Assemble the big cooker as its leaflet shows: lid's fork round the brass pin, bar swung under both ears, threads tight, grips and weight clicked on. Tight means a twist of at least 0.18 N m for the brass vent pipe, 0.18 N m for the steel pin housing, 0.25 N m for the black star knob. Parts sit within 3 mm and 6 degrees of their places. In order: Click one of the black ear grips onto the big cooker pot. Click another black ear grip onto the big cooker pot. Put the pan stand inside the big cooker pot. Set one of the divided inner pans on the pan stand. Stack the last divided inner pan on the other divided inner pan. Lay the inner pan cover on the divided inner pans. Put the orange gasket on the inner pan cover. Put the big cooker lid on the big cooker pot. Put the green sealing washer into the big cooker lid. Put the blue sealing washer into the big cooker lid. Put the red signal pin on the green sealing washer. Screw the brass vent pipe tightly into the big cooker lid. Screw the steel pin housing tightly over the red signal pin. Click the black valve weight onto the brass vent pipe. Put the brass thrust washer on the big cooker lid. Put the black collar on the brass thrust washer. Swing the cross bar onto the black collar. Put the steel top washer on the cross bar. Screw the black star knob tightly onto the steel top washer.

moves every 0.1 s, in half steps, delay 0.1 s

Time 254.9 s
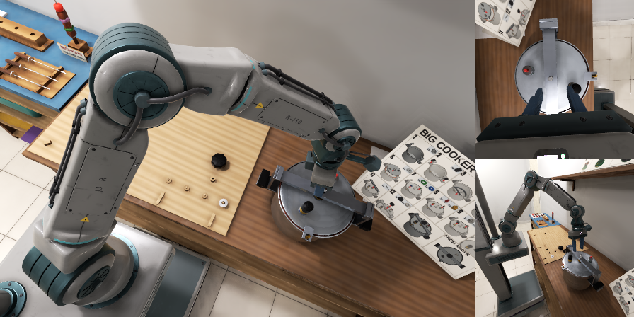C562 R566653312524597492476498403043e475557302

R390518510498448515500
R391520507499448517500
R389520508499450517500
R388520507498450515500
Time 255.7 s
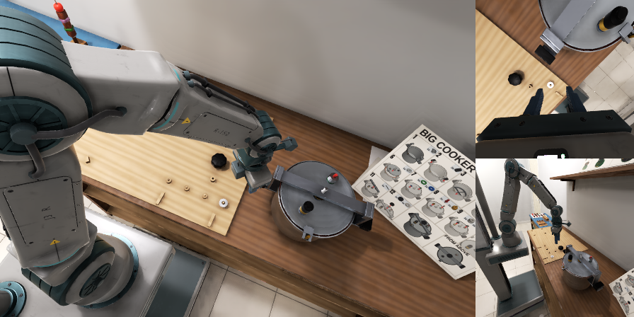C562 R520661315505600500550498413046e458545284

R436576504498474510500
R466596501500486506500
R489602499
R500600500
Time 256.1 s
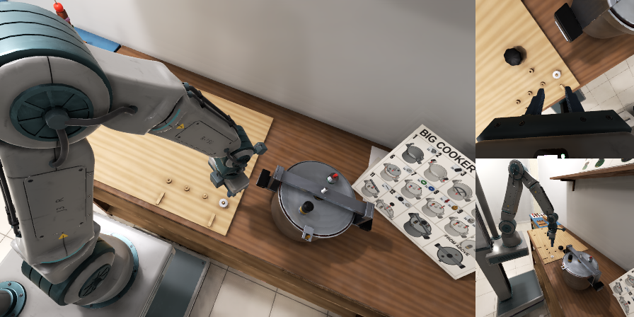C562 R511680315500600500561500420041e465549293

R503588500
R500564500
R499540499
R500518500
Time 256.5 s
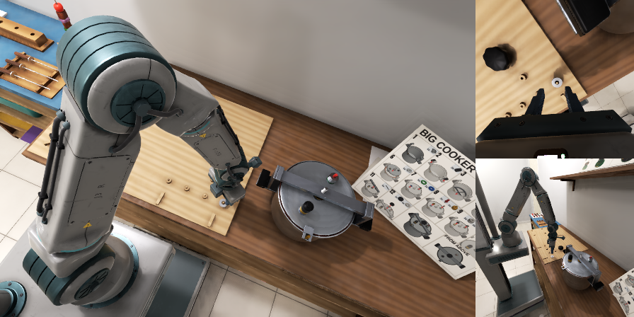C562 R511695315500600500560500420041e476557300

hold
hold
hold
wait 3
R502514496
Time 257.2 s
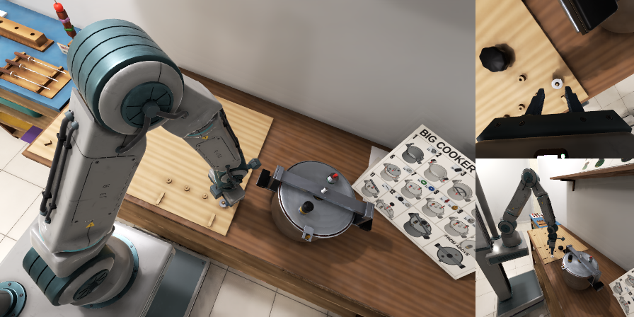C562 R512695315500600500560500420041e476557301

R505530493
R505544493
R503548495
R500540497
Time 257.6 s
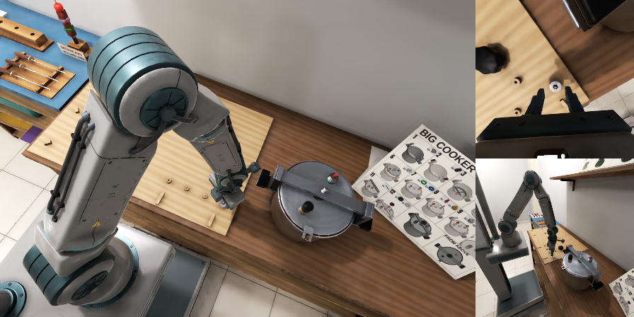C562 R512702314500600500560500420041e484562303

R500526500
R500512500
hold
hold
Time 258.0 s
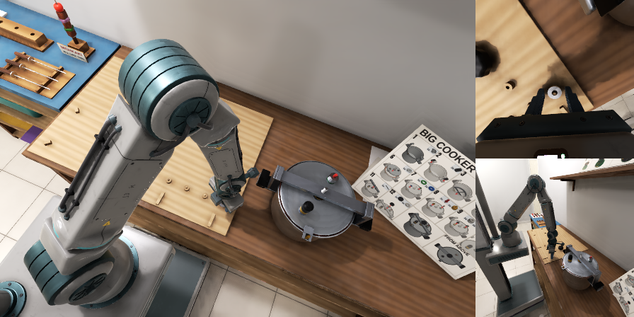C562 R512707314500600500560500420041e487564304

R500500500500500500483
hold
hold
hold
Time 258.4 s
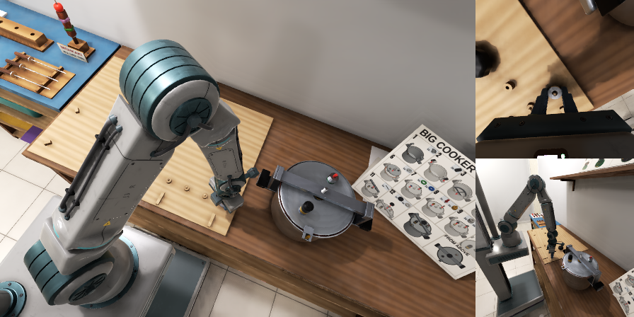C562 R512707314500600500560500420027e487565304

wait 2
R500478500
R500454500
R500432500
R500422500
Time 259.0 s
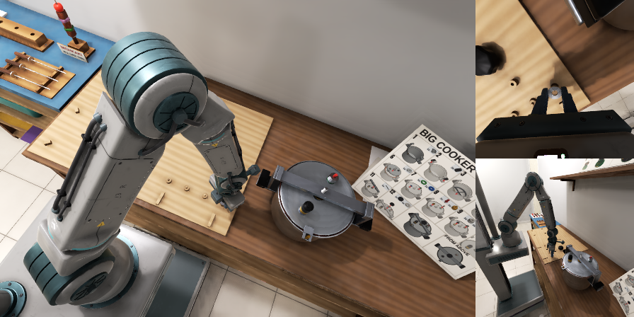C562 R512699314500600501560500420026e480559301

R500414500
R500414500
R504414499
R513416499
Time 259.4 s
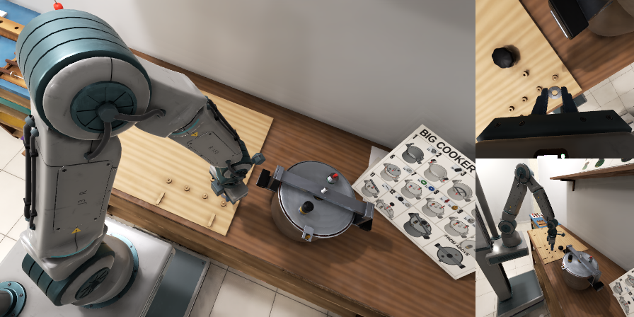C562 R513681314500600501560500420026e466550292

R528420499499502501500
R545426500499506501500
R568436498500510500500
R585446496500512500500
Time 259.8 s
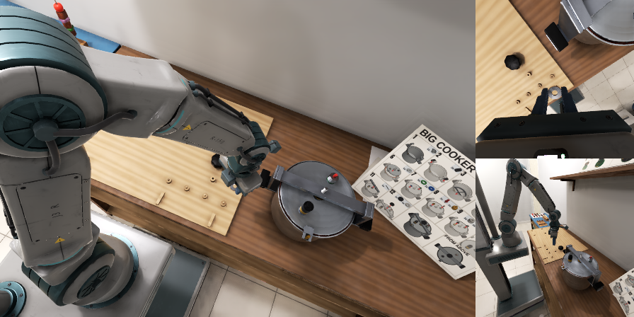C562 R522665314500600500557500418026e462546286

R594458497500512500500e531516523
R599466497500514500500
R599470497500514500500
R601472495500512500500
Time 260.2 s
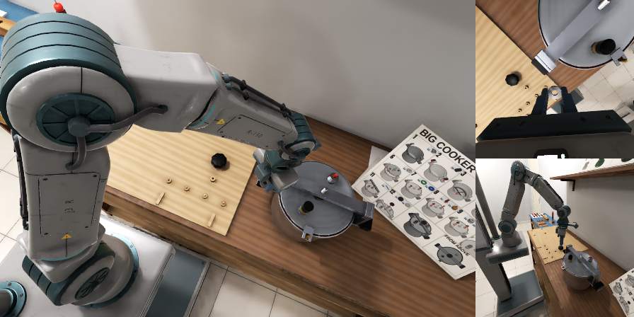C562 R542656313499600500549501413026e471551291

R601472495500512500500
R599470497501514499500
R598472495500514497500
R595474495500514497500
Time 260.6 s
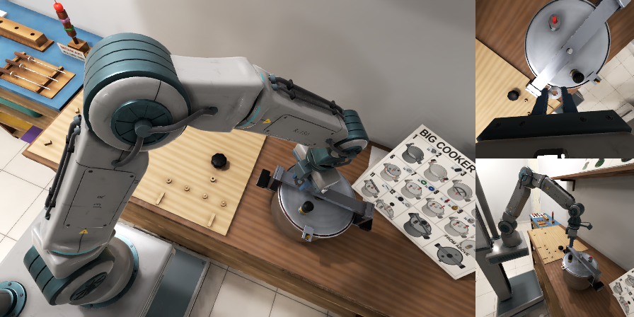C562 R563650312500600500540501408026e483558296

R582482496500512500500
R567488496500508500500
R544498498
R526506499501502499500
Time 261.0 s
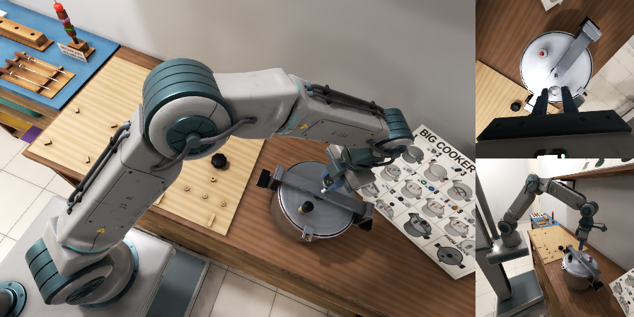C562 R577648311499600500534500406026e494566297

R511506501
hold
hold
hold
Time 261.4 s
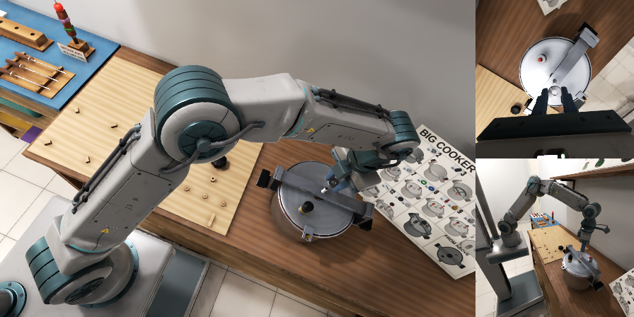C562 R579649312500600501534501406026e495567297

hold
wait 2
R500520500
R500538500
R500546500
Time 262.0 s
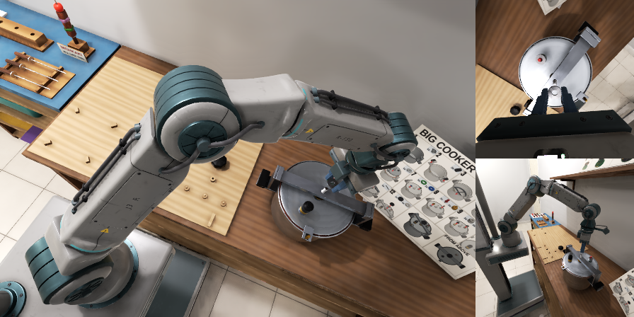C562 R579653312500600501534501406026e496568298

R500542500
R500532500
R500522500
hold
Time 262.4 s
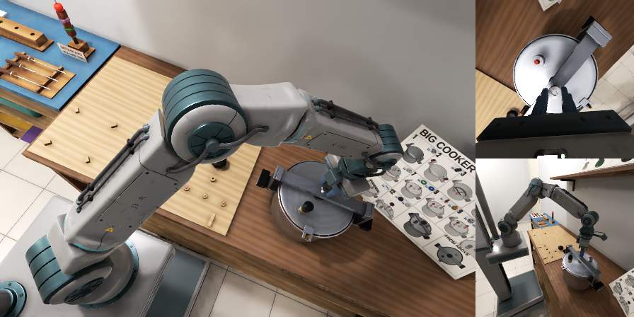C562 R579660312500600501534501406026e497570299

R500502500
hold
hold
R500508500
R500518500
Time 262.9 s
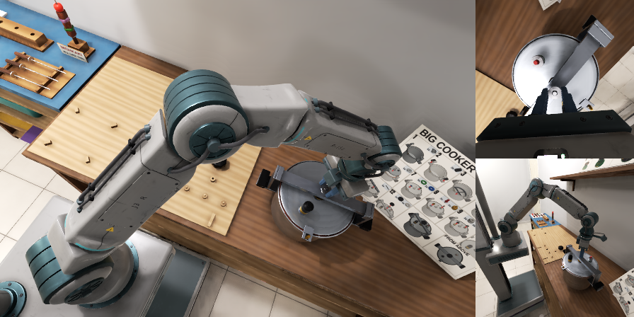C562 R579660312500600501534501406026e498570299

R500522500
R500518500
hold
hold
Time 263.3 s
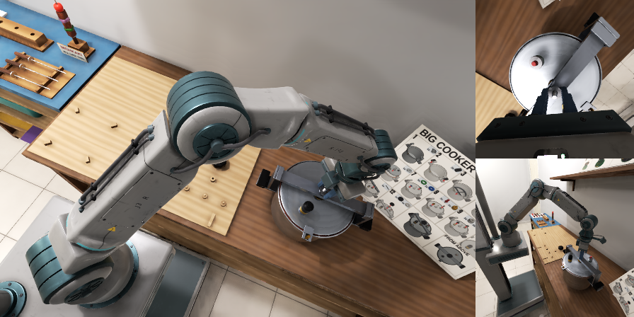C562 R579664312500600501534501406026e498571299

hold
R500502500500500500514
hold
hold
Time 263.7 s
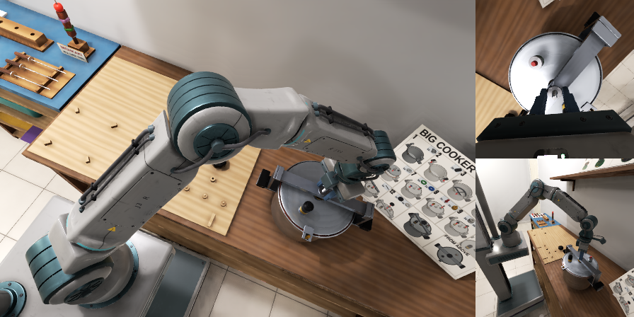C562 R579664312500600501534501406040e498571299

hold
hold
hold
R499478501
R491454505500498500503
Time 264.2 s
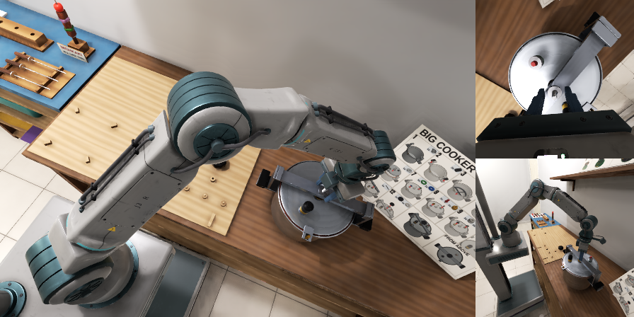C562 R579663312500600501534501406040e498571299

R469442517500486500500
R445450531500474500504
R424474544500466500500
R411498550500460500504
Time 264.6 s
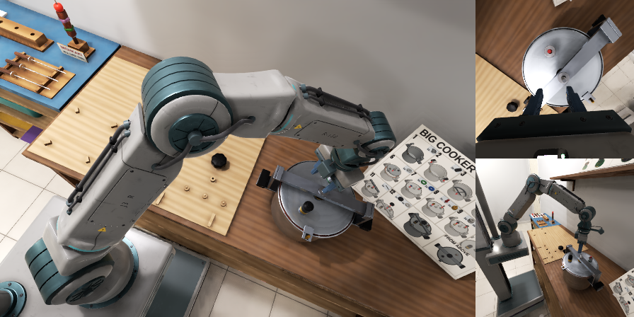C562 R569653317500600501548501412047e489563298

R405512553499458501500
R405514553499458501504
R406512554500458500500
R406512554500458500504
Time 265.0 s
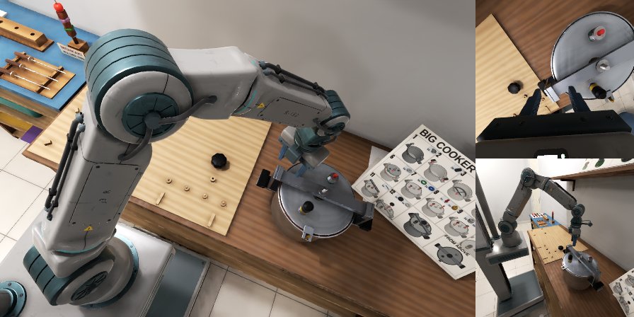C562 R549656329500600500573500431055e477556298

R405512553500458500500
R406512554500458500504
R408512553500458500500
R407514552500458500504
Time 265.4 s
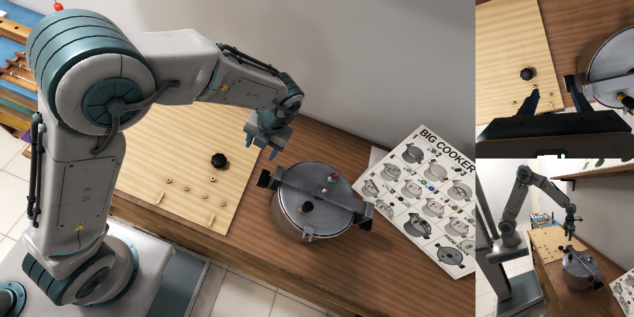C562 R529659340500600500590500457063e468552297

R407516552500456500500e463492509
R409520552499458501500
R425544543499466501500
R447572531500476500500
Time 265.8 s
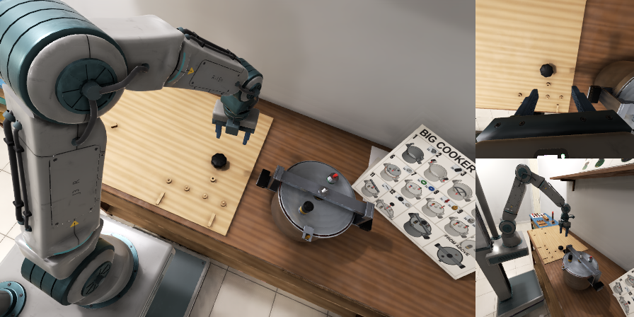C562 R510664350500600499599499485067e462551300

R472594517501488501500
R490602507501496501504
R499600499
R501588499
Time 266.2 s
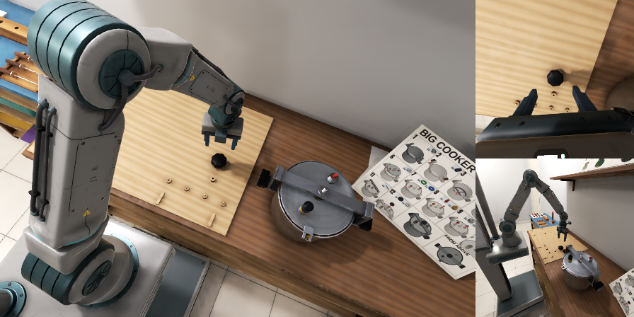C562 R507685352500600500600500491071e468559310

R500564500
R500540500
R501518499
R499506499500500500503
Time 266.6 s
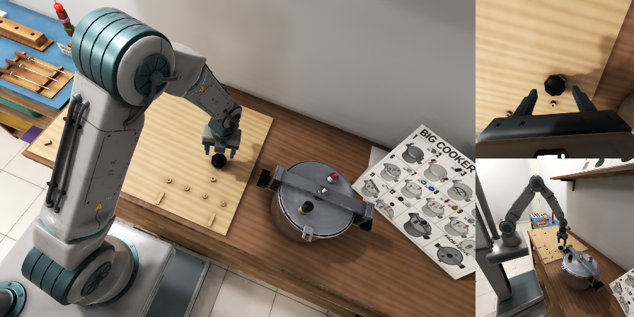C562 R507695352500600500600500490071e472564315

R500500500
R500498500500500500494
hold
R500500500
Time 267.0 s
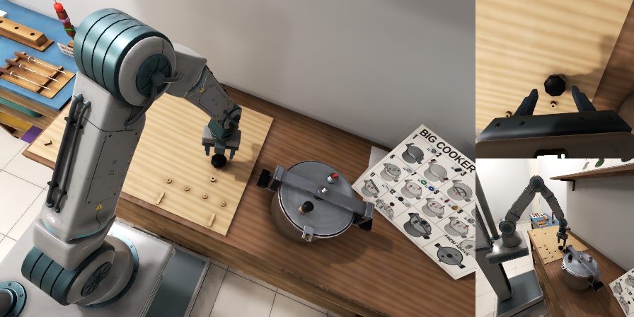C562 R507695352500600500600500490068e472564315

hold
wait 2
R500514497
R499530496
R500544497500498500500
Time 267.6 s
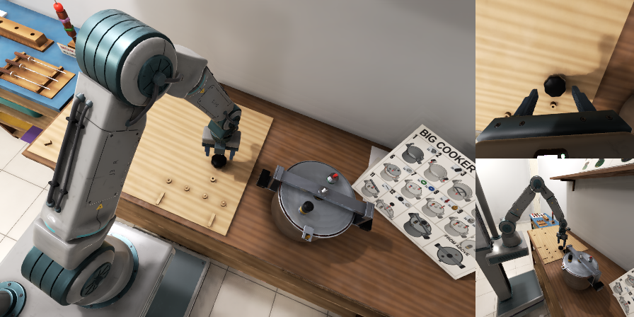C562 R507698352500600500600500490068e473565316

R500548497
R501540499
R501526499
R500512500
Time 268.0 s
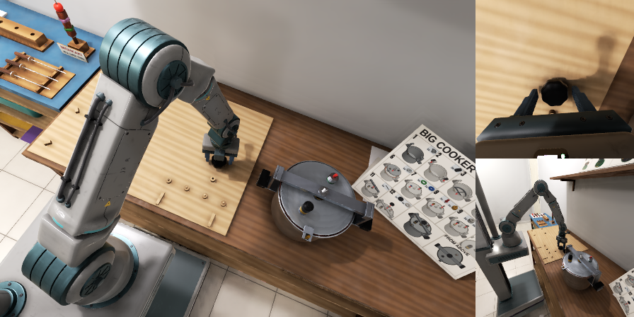C562 R507706351500600500600500491068e477570320

hold
hold
R499500499500500500460
R499500499500500500460
R500500500500500500460
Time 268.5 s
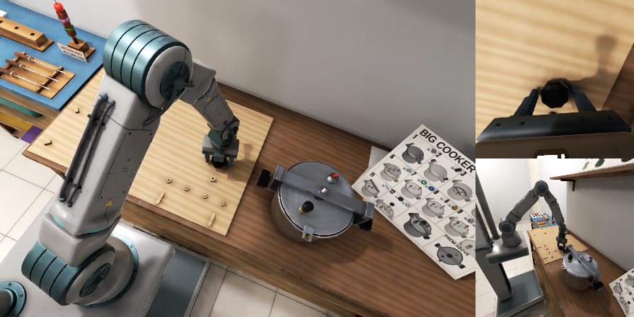C562 R507706351500600500600500491052e477571320

R500498500500500500490
R500498500500500500490
R500500500500500500490
hold
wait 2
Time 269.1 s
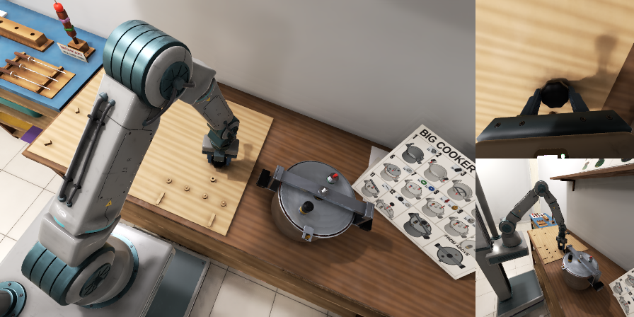C562 R507706351500600500600500491052e477571320

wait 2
R500476500
R500450500
R500428500
R500416500
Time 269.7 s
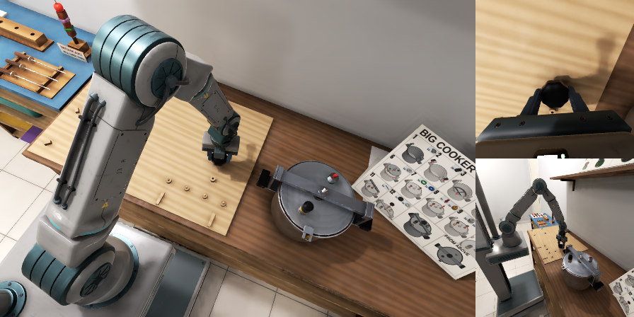C562 R507698351500600500600500491052e473565316

R501410499
R503410497
R510412493
R525416489500496500500
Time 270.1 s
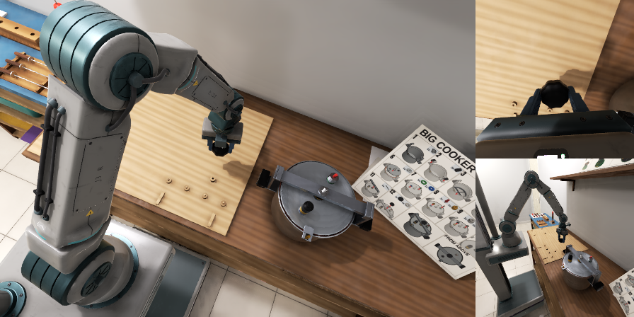C562 R508679351500600500600500491052e467556306

R545424476500474500500
R563432465500450500500
R579446456500438500500
R586458452500438500500
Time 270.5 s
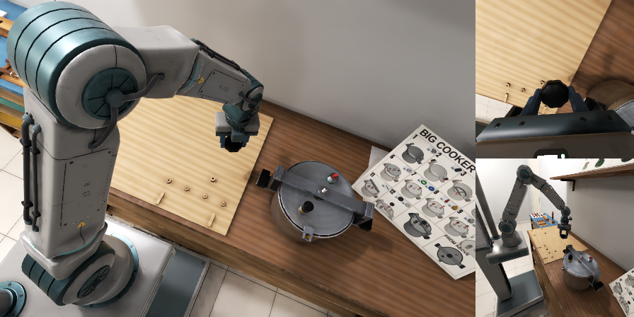C562 R520664344500600500598500521052e469552296

R589466450500438500500
R589466450500438500500
R592466450500438500500
R592468450500440500500
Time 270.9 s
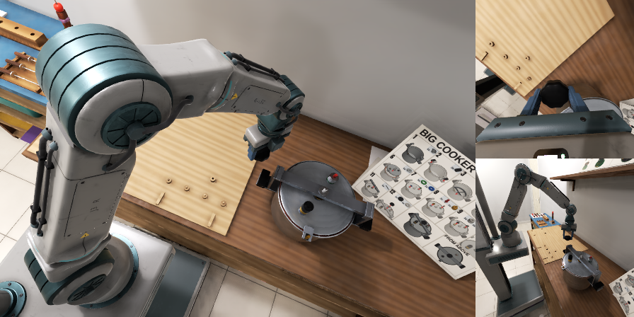C562 R539657334500600500579500562052e477553290

R592470450500440500500
R591468448500438500500e541516482
R589466450501438499500
R589468452501440499500
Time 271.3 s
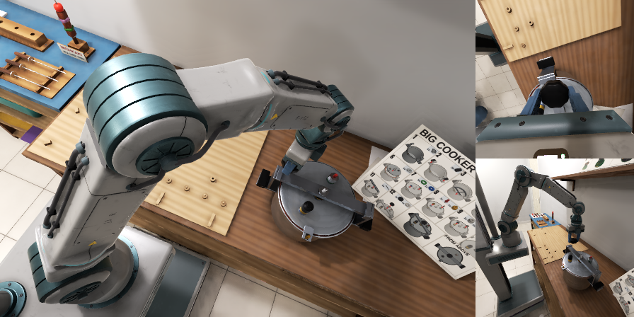C562 R558650323500600500545500590052e486556286

R580472455500440500500
R572476460500444500500
R560482468500454500500
R547490474500466500500
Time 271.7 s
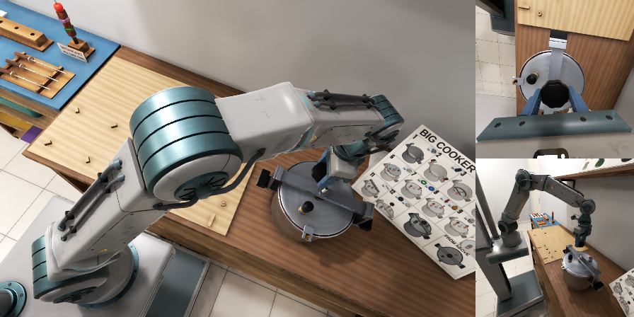C562 R574645314500600500507500600052e496561282

R532500482500480500500
R522506488
R509506495
R503504497
